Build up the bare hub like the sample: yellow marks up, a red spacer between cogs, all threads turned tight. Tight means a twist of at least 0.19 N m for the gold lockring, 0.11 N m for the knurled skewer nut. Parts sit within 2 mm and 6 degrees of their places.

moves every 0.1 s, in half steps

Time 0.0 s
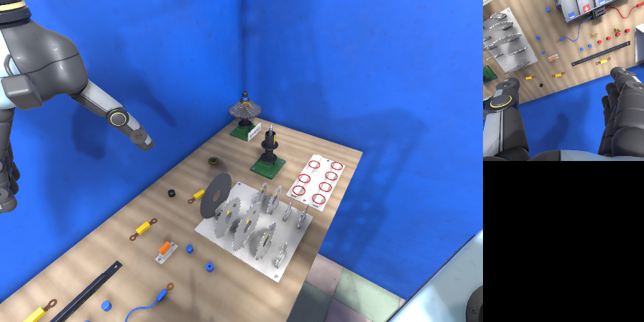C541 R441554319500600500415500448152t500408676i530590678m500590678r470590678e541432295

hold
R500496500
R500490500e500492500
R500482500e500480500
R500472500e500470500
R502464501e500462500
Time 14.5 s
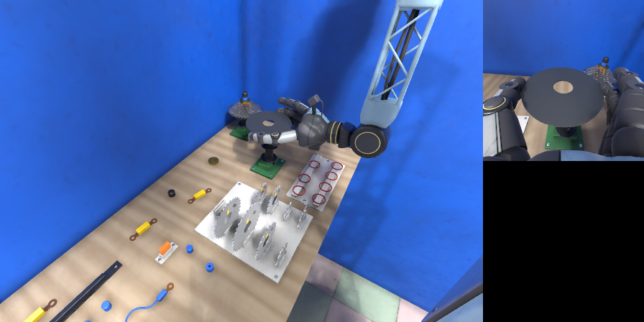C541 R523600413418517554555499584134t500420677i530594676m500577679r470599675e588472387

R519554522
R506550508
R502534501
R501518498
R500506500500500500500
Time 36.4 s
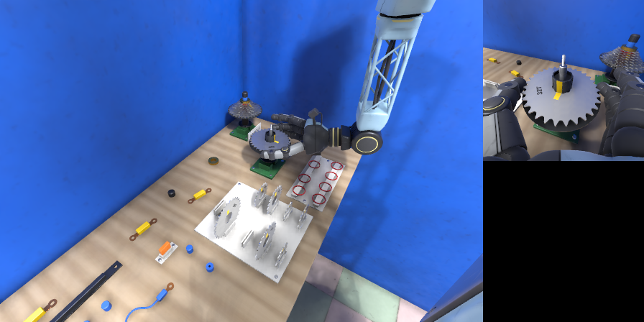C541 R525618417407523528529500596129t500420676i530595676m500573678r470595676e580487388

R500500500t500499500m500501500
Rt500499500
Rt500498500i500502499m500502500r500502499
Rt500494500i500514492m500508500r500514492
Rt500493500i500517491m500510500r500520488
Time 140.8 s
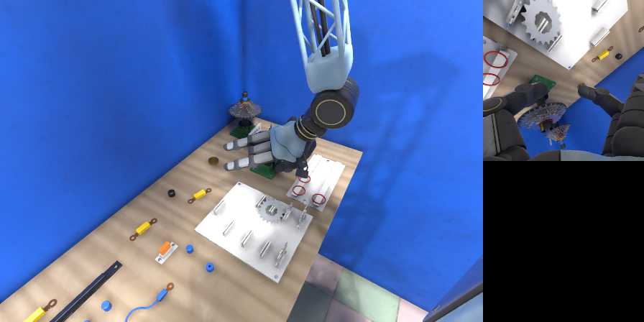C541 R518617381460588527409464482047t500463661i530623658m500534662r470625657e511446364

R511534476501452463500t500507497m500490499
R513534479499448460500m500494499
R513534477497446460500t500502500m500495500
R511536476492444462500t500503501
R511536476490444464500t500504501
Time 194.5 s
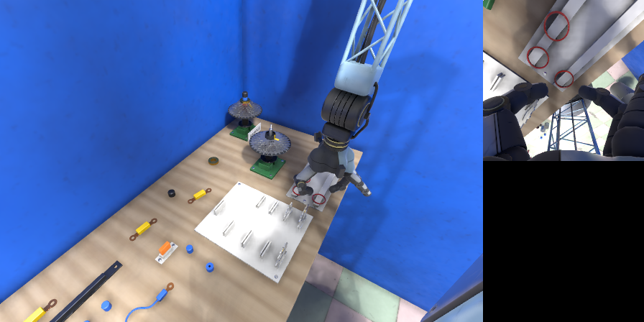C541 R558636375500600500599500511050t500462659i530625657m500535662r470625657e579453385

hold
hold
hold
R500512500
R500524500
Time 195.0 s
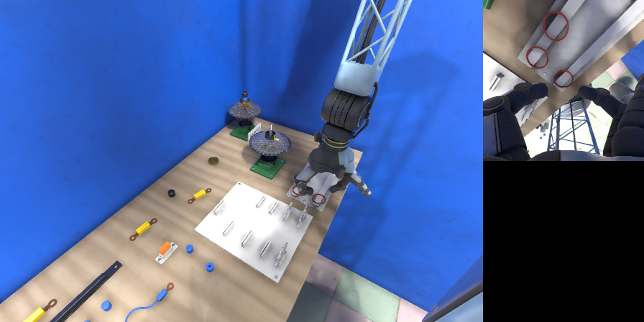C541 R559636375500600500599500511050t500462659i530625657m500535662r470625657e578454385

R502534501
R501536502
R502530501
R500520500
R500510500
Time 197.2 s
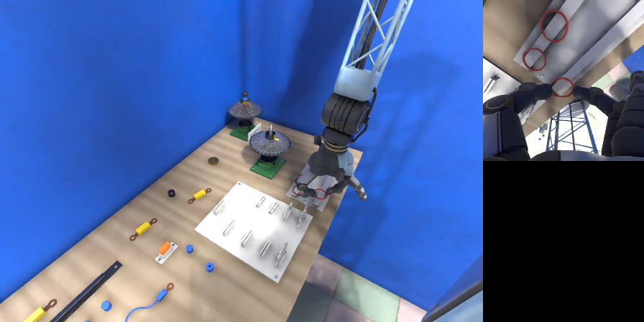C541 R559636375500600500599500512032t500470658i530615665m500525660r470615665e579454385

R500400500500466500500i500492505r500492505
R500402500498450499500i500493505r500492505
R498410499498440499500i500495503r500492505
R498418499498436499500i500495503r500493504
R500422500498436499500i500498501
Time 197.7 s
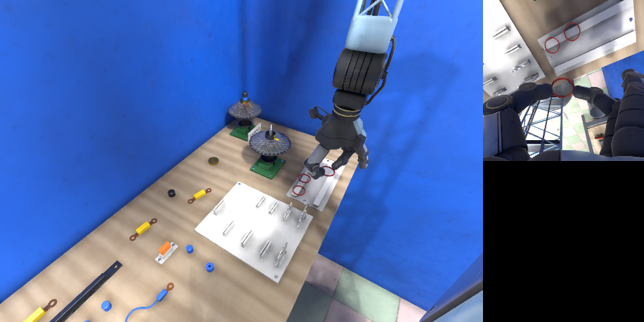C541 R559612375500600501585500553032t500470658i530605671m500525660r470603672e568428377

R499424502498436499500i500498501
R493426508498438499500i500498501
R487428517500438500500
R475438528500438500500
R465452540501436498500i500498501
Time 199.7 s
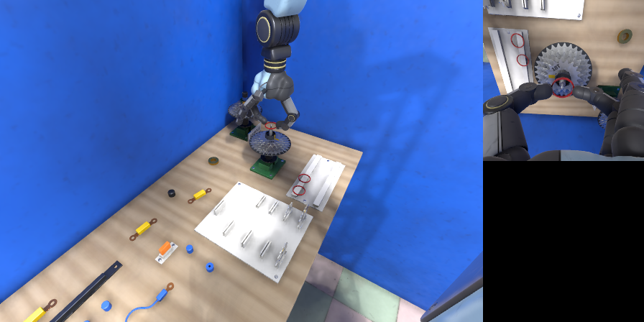C541 R522605417501600499417501555032t500470658i530601673m500525660r470601673e545431374

R501536498
R502518499
hold
hold
R500500500
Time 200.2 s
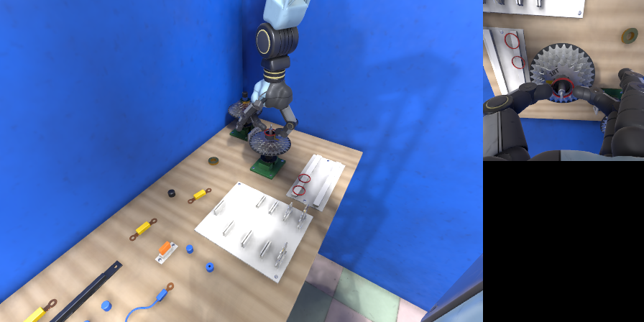C541 R522610417500600500417500555032t500470658i530601673m500525660r470601673e544435375

hold
R501502498503500503500
R501502496507500506500
R501502496507500506500
hold
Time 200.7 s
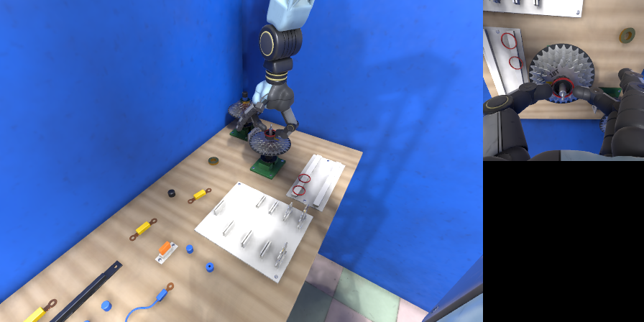C541 R523611417497600503417496555032t500470658i530601673m500525660r470601673e546435376

R500502500
hold
R500502500
R500502500
hold
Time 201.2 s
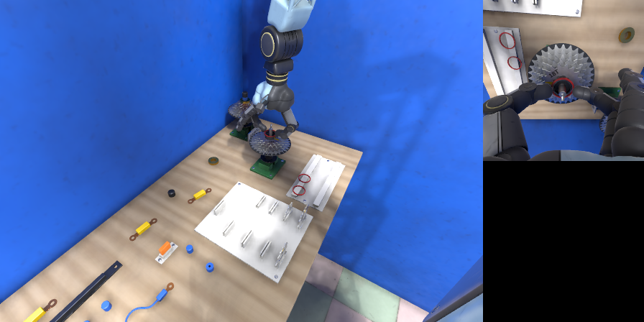C541 R523611417497600503417496555032t500470658i530601673m500525660r470601673e546435376

hold
R501500498
R501502498
R500506500
R500510500
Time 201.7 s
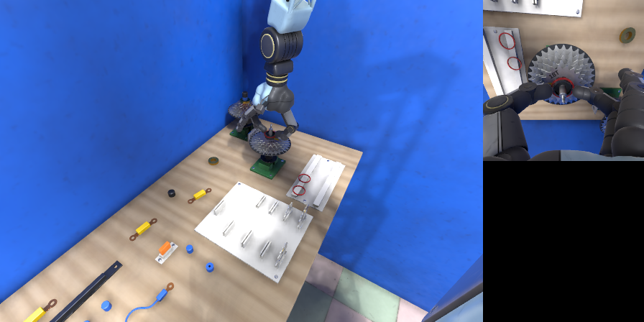C541 R523612417497600503417496555032t500470658i530601673m500525660r470601673e546436376

R500512500
R500512500
hold
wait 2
Rt500502499i500499500m500497498
Rt500501500i500499500m500499500
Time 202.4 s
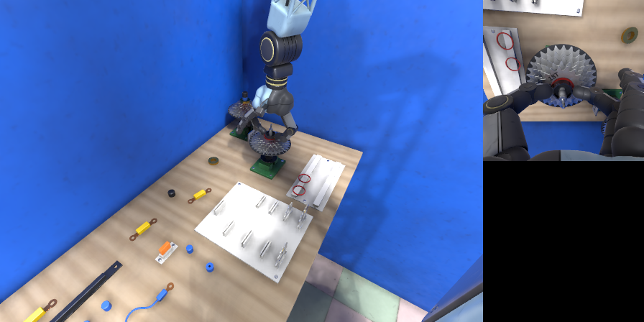C541 R523614417497600503417496555032t500470658i530601674m500525660r470601673e545437376

Rt500499500i500501500m500501500
Ri500501500
Rt500498500m500502500
Rt500498500
Rt500496500m500504500
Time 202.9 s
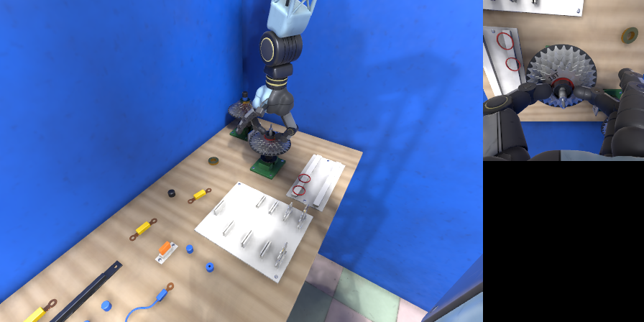C541 R523614417497600503417496555035t500469658i530602673m500527661r470601673e545438376

Rt500498500i500511493m500504500r500512493
Rt500499500i500515490r500516490
Ri500516489r500516489
Ri500513490r500513490
R500500500i500509493r500509493
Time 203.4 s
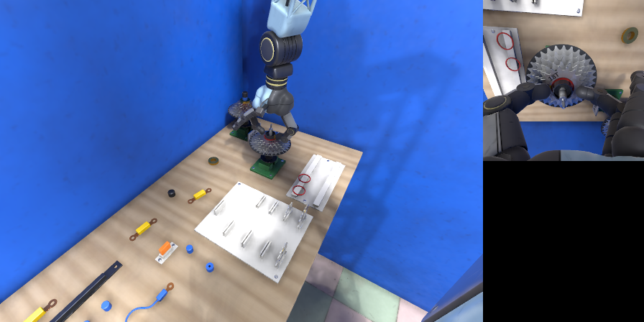C541 R523614417497600503417496555040t500467658i530618662m500531661r470618662e545438377

Ri500506495r500506495
Rr500503497
hold
R500494500t500498500i500501499m500502499
R500476500t500495503m500506502r500501499
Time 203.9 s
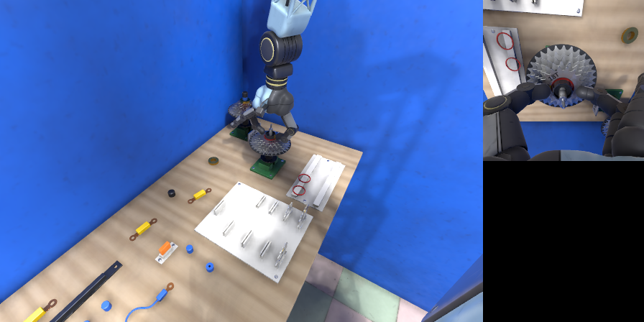C541 R523614417497600503417496555041t500467658i530624657m500531660r470624657e545437376

R503456490500498500500t500491509m500509508r500501500
R511440470500494500500t500489513m500509512
R520444445499482502500t500490515m500511515
R527472429497462503500t500490510m500511510
R531502422497444503500t500491506m500510506
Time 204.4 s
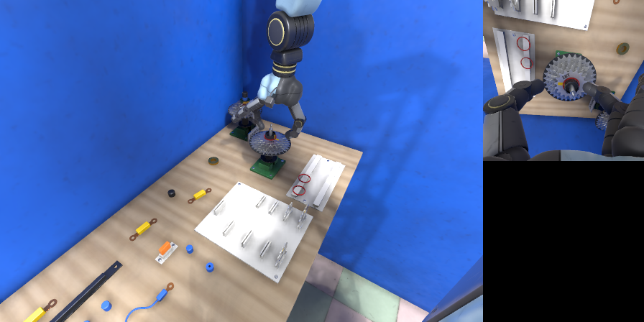C541 R526602407495600503410495543071t500452674i530625657m500547677r470625657e550425372

R529520423498438501500
R526524426499436498500m500503500
R521524427500438492500
R522522433504444487500t500499499
R516518444505454483500
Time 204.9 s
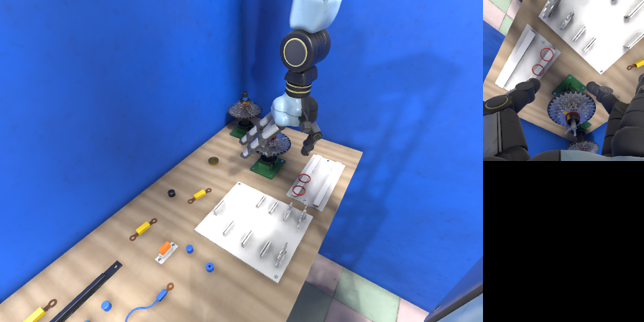C541 R533608388499600501401499489084t500446676i530624657m500553678r470625657e545425371

R513516456503462482500
R512514460503466482500
R519516451500458485500
R520520439497446489500
R524520440491446504500
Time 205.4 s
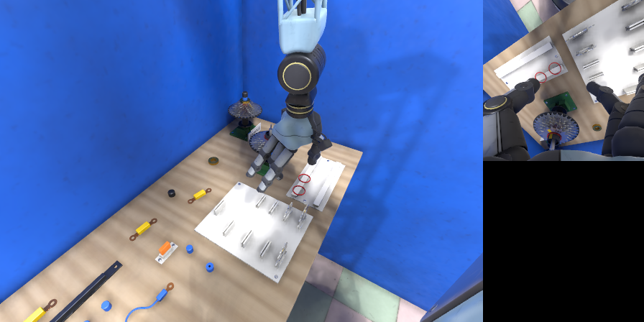C541 R537612375510599504413511452084t500445676i530624657m500553678r470625657e517429361

R523518449486452521500e539516530
R528520454484458533500e584518554
R524524447484458541500e608530565
R519528443487464538500e591542558
R518534445493474525500
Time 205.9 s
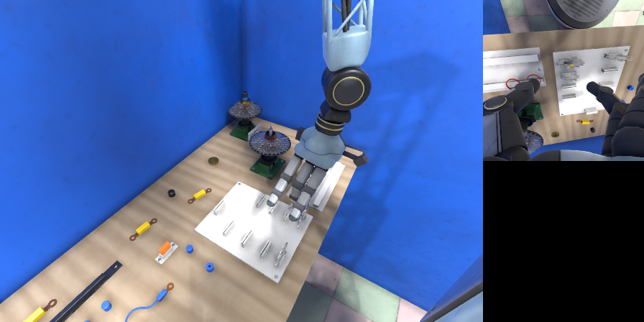C541 R543618361485599492439485422085t500445676i530625657m500553678r470625657e533436372

R513538456497486512500
R502536473499494504500
R499524489
R501510498
hold
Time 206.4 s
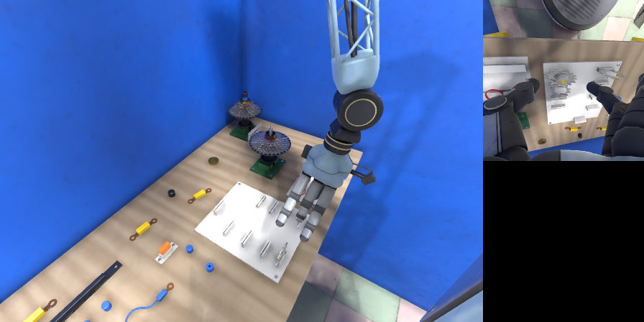C541 R544625355481598490446480418085t500445676i530625657m500553678r470625657e531446374

hold
R496514499
R494530498
R492540498
R492542498
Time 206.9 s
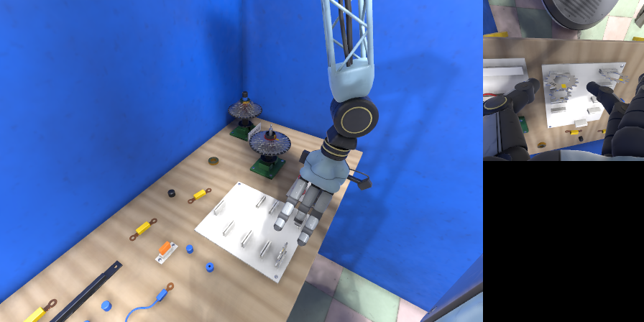C541 R543630355481598489445480419085t500445676i530625657m500553678r470625657e529451375

R495536496
R496526499
R498512501
hold
hold
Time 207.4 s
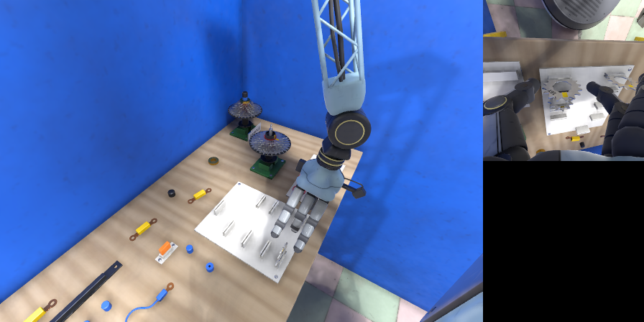C541 R542636354481598490445481418085t500445676i530625657m500553678r470625657e527457375

R501498498t500502500m500498500
Rt500505500m500495500
Rt500509496m500491496
Rt500511491m500489491
Rt500511488m500493493
Rt500504495m500497495
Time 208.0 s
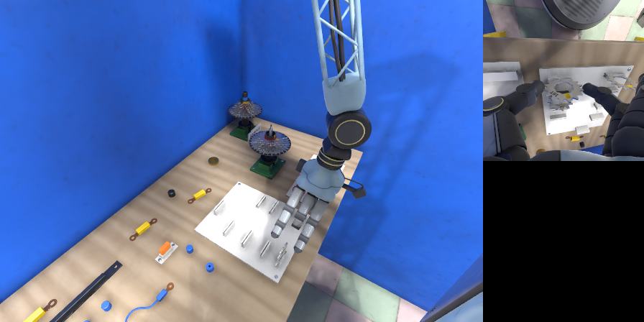C541 R542636354481598490445481418066t500456667i530625657m500545671r470625657e527457375

Rt500502502i500499501m500495502r500499501
Rt500503504i500494505m500490501r500496503
Rt500506503i500493506m500487501r500492507
Rt500507501i500492506r500492506
Rt500509498i500492506m500488497r500492506
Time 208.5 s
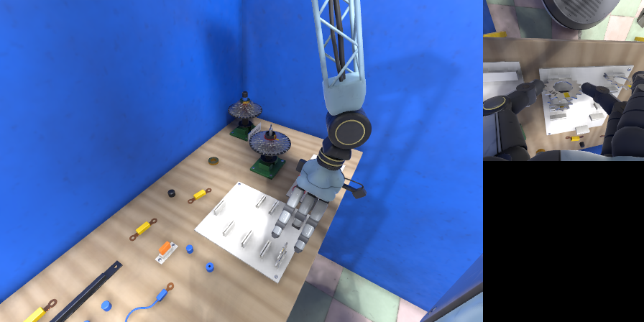C541 R542636354481598490445481418064t500454672i530617663m500542673r470617664e527457375

Rt500509497i500492506r500492506
R500496500t500511497i500492505m500487496r500492505
R500482500t500513496i500492505m500481494r500492505
R499464504499502502500t500513496i500492505r500492505
R497446518500510506500i500492505m500480495r500492505
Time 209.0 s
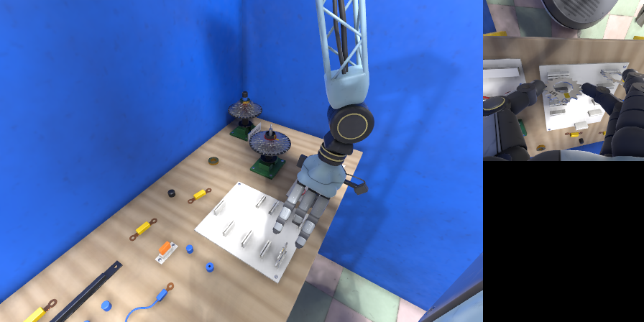C541 R542631355480597490445480419063t500455670i530605671m500542672r470605671e528454375

R493438531500520513500i500492505r500492504
R494448536495534524500i500493504r500495503e572456517
R494464534490544533500e559494519
R496480528486548540500r500497501e565522527
R497486524484546541500r500499500e598534535
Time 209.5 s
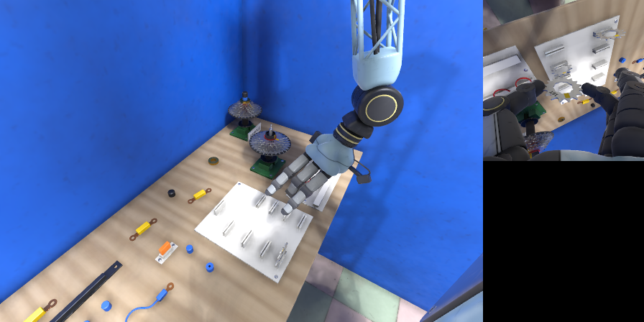C541 R539621363454589495428460443063t500455670i530597676m500542672r470597675e543446379

R500488523479544542500e627538537
R501488523477544543500i500499500r500497501e634542533
R499490525472544544500
R495490526471544543500
R494490527467544540500i500498500
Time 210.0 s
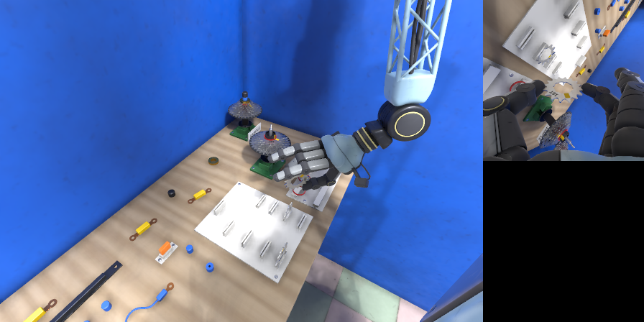C541 R538617370425566501435426485063t500455670i530596676m500542672r470595676e574456386

R493490529466544538500
R493488531463544535500
R491486531461546532500
R490484535463548527500
R490484535462550522500
